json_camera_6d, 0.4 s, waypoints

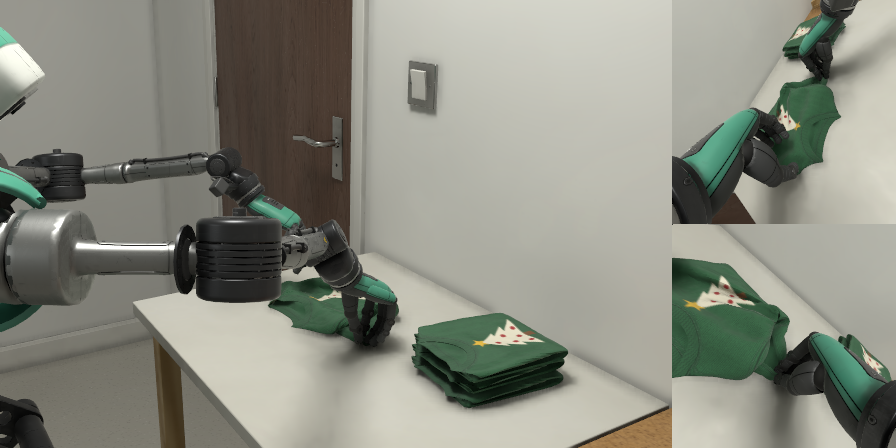R 46 187 1316, -3 93 35, 79 -20 58, 0, tips 16 39 125, 22 52 126, 3 49 125, -13 47 122, -28 49 109. L -100 79 1462, 4 97 24, -99 0 16, 40, tips 15 -19 124, 21 -74 125, 4 -75 125, -12 -75 122, -27 -77 109. Base. Camera 593, 1 -95 -30
{"right": {"position": [0.046, 0.187, 1.316], "rotation": [-0.613, -0.296, 0.732, 0.790, -0.197, 0.581], "gripper": 0.000, "thumb": [0.016, 0.039, 0.125], "index": [0.022, 0.052, 0.126], "middle": [0.003, 0.049, 0.125], "ring": [-0.013, 0.047, 0.122], "little": [-0.028, 0.049, 0.109]}, "left": {"position": [-0.100, 0.079, 1.462], "rotation": [-0.155, 0.241, -0.958, -0.987, -0.001, 0.159], "gripper": 0.040, "thumb": [0.015, -0.019, 0.124], "index": [0.021, -0.074, 0.125], "middle": [0.004, -0.075, 0.125], "ring": [-0.012, -0.075, 0.122], "little": [-0.027, -0.077, 0.109]}, "base": [0.000, 0.000, 0.000]}

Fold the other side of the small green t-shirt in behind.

{"right": {"position": [0.046, 0.189, 1.316], "rotation": [-0.613, -0.297, 0.732, 0.790, -0.195, 0.582], "gripper": 0.000, "thumb": [0.020, 0.077, 0.106], "index": [0.019, 0.030, 0.116], "middle": [0.005, 0.040, 0.120], "ring": [-0.013, 0.048, 0.122], "little": [-0.028, 0.049, 0.109]}, "left": {"position": [-0.097, 0.090, 1.443], "rotation": [-0.315, 0.284, -0.906, -0.948, -0.048, 0.314], "gripper": 0.040, "thumb": [0.015, -0.020, 0.124], "index": [0.021, -0.075, 0.125], "middle": [0.004, -0.075, 0.125], "ring": [-0.012, -0.075, 0.121], "little": [-0.027, -0.077, 0.109]}, "base": [0.000, 0.000, 0.000]}
